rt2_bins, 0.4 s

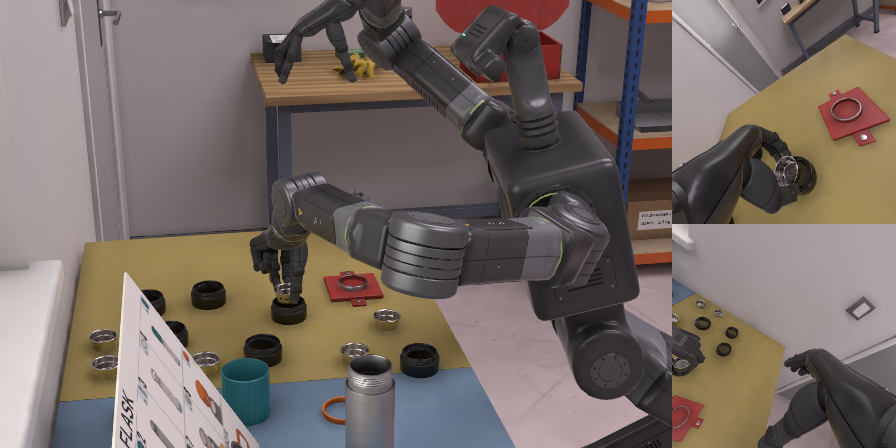R 448 -140 346, 0 0 -100, 100 0 0, 96, tips 15 -12 123, 21 106 124, 4 106 125, -13 107 122, -28 104 102. L 496 84 52, 0 0 -100, -39 92 0, 35, tips 15 -21 124, 24 -70 125, 6 -72 125, -10 -42 56, -22 -42 51. Base. Camera 425 1617 794, 0 -93 -38, -100 1 0

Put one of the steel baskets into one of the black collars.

0 128 128 128 128 128 128 0 128 128 128 128 128 128 128 128 128 128 128 128 128 128 128 128 127 125 128 128 128 151 127 140 130 129 121 129 128 121 129 128 128 128 128 128 128 128 128 128
